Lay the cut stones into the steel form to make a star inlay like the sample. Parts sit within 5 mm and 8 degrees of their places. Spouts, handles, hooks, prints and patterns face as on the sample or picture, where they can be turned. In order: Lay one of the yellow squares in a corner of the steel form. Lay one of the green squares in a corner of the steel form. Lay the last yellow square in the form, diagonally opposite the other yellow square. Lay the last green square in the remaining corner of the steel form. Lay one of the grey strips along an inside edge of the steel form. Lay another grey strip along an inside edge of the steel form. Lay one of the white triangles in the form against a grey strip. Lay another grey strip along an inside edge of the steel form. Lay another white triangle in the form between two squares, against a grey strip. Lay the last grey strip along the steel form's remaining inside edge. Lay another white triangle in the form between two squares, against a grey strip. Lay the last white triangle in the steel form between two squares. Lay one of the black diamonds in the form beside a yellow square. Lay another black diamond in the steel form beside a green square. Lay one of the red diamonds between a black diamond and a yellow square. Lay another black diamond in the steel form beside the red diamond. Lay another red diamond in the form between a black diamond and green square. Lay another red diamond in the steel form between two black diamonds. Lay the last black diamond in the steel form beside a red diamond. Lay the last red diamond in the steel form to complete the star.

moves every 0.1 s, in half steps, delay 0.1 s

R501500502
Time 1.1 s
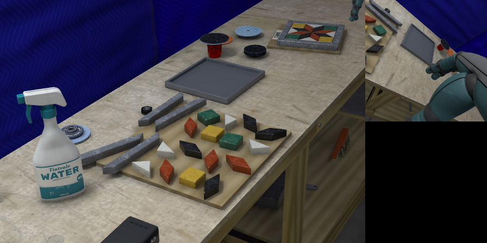C529 R604619564500600500438500578080t513490603i518589604m503590605e694603550

B503501502
B511505507
R498500505 B521510514
B532515521
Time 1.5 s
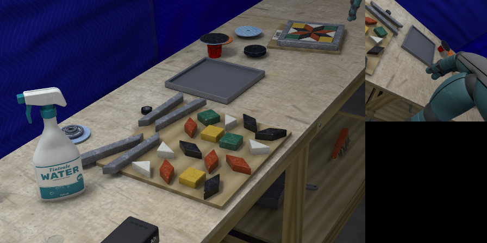C529 R599619564500600500436500577080t513490603i518589604m503590605e690603552

R496500505 B541520527
B548524532
B553527536
B556528539
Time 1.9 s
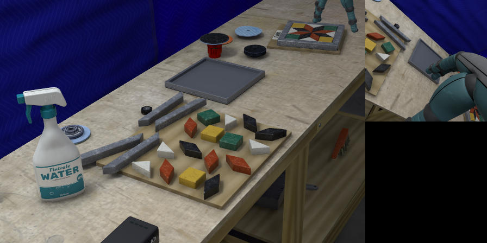C529 R577619564500600500429500571080t513490603i518589604m503590605e668603560

B558529540
B558529539
B556528537
B551525534
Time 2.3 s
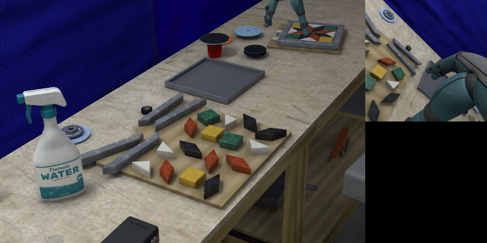C529 R546619560500600500421500561080t513490603i518589604m503590605e640603567

B544522530
B537518525
B528513519
B517508512
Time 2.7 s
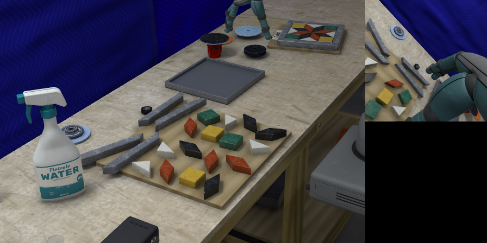C529 R530619556500600500417500556080t513490603i518589604m503590605e622603570

B507503505
hold
hold
hold
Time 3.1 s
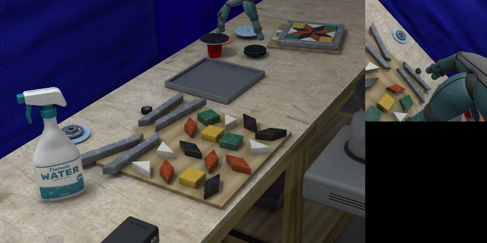C529 R530619556500600500416500555080t513490603i518589604m503590605e620603570

hold
hold
hold
E492500
E469500
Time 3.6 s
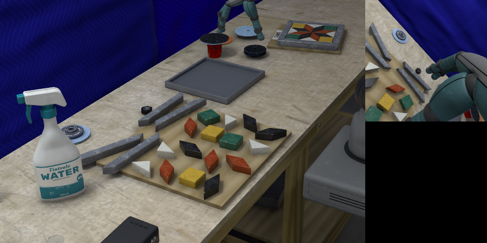C529 R529619556500600500416500555080t513490603i518589604m503590605e620603570

E436500
E404500
E383500
E379500
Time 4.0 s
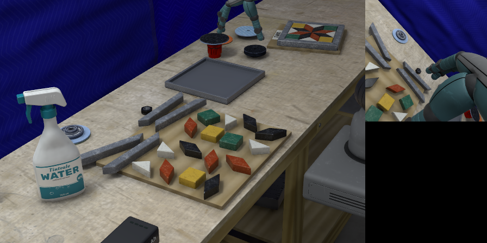C529 R529619556500600500416500555080t513490603i518589604m503590605e620603570

E392500
E422500
hold
hold
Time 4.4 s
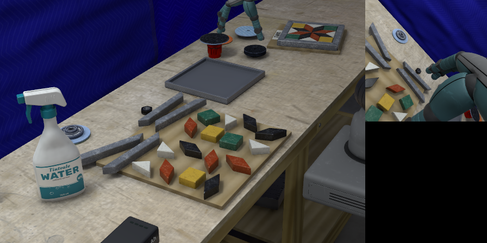C529 R529619556500600500416500555080t513490603i518589604m503590605e620603570

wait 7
Ri501500500m501500500
Ri502500500m502500500
hold
hold
hold
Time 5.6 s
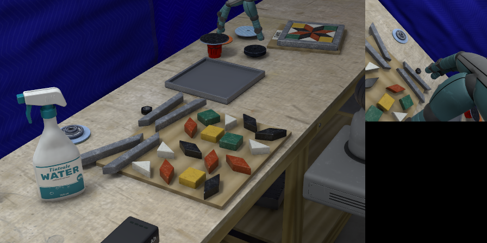C529 R529619556500600500416500555080t513490603i520589604m505590605e620603570

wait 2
R488508493t500504501i500492501m500495500
R475518484t500510501i500487501m500489500
R460538473t500511501i500486501m500488500
R455554467t500512500i500496500m500488500
R450572460t500504500i500496500m500495500
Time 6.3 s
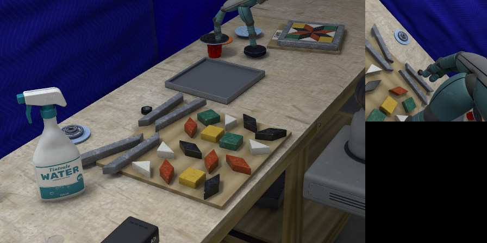C529 R524623552500600500417500555064t513500605i520575606m505579605e615603569

R448584459t500504500m500496500
R448592459t500504500i500498500
R451596461t500511500i500496500m500495500
R455598464t500502500i500499500m500499500
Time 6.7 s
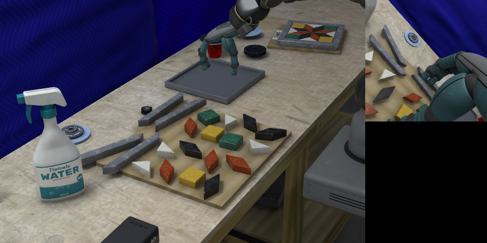C529 R515639544500600500417500555055t513506605i520573606m505573605e606604566

R459598465499502502500t500498500
R462600467t500496500
R464602468
R466604469
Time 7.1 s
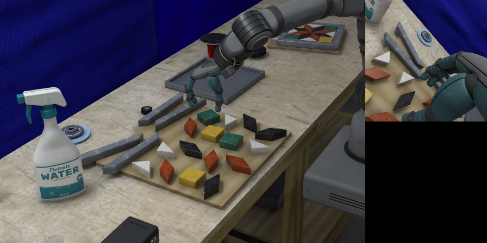C529 R507658537500600500417500556053t513507605i520572606m505572605e597607563

R467602471
R472594474
R477582480
R485564486
